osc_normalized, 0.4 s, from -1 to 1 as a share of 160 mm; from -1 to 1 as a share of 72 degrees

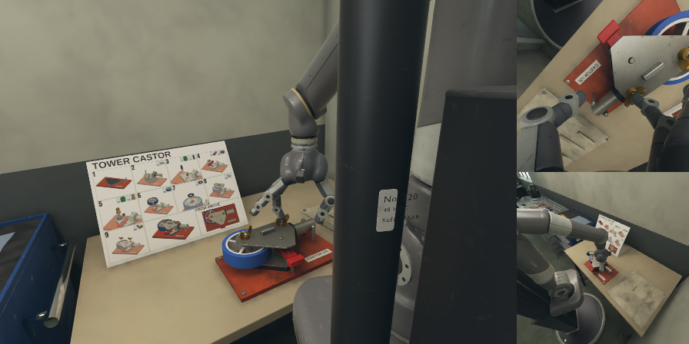R 363 104 113, 2 1 -100, 38 93 2, 75, tips 0 -40 176, 30 124 157, 0 59 179, -30 124 157. Base. Camera -244 256 435, 95 -7 -31, -9 -99 -6

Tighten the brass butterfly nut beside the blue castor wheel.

[0.072, 0.201, -0.005, -0.002, -0.001, 0.094, 0.26, 0.000, 0.033, -0.004, 0.000, -0.006, 0.005, 0.000, 0.062, 0.001, 0.000, 0.000, 0.000, 0.000, 0.000, -0.001]
